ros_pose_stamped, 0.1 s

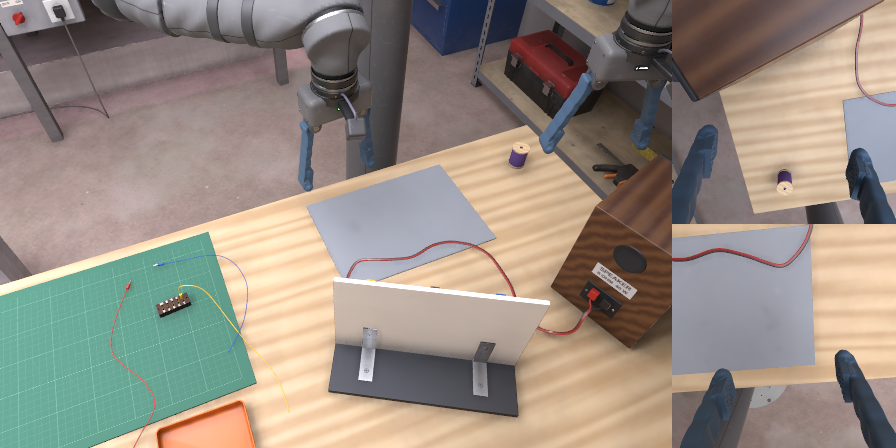R 506 -113 122, -1 1 -100, 42 -91 -1, 98. L 540 269 193, 0 0 -100, 0 -100 0, 124. Camera 1111 -128 710, -64 1 -77, 4 100 -2
right_pose: {position: {x: 0.5057, y: -0.1132, z: 0.1219}, orientation: {x: -0.977, y: -0.215, z: 0.005, w: 0.004}}
right_gripper: {position: 0.0979}
left_pose: {position: {x: 0.5405, y: 0.2693, z: 0.1930}, orientation: {x: -1.000, y: 0.000, z: 0.000, w: 0.000}}
left_gripper: {position: 0.1240}

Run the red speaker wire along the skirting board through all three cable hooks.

right_pose: {position: {x: 0.5205, y: -0.1115, z: 0.1139}, orientation: {x: -0.947, y: -0.320, z: 0.007, w: 0.008}}
right_gripper: {position: 0.0919}
